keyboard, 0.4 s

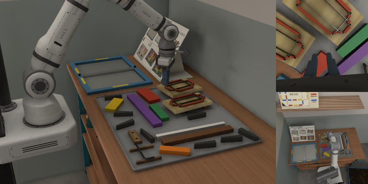R 117 582 1322, -1 100 0, -34 0 -94, 20. Base. Camera 692, 0 43 90, 100 1 0

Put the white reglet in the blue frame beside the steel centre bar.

> d31 r6 s89 q14
